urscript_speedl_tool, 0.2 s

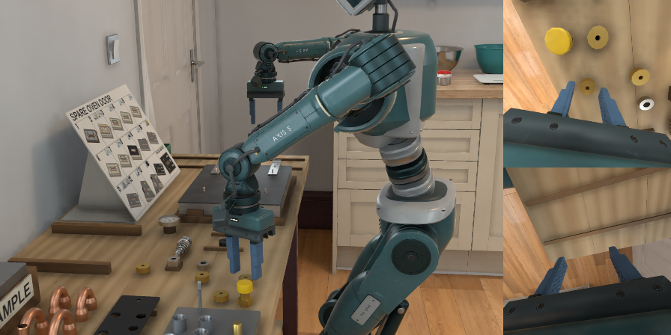R 35 430 2000, -1 100 1, -99 -1 14, 70. L -24 525 1129, 2 100 1, -79 1 61, 40. Base. Camera 558, -1 28 96, 100 2 0

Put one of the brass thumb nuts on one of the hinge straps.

speedl(in_tool([0.000, 0.000, 0.000, 0.00, 0.00, 0.00]), a=5) # right
rq_move(92) # right
speedl(in_tool([0.002, 0.001, 0.065, -0.04, 0.01, 0.00]), a=5) # left
rq_move(217) # left
set_base([0.000, 0.000, 0.00])
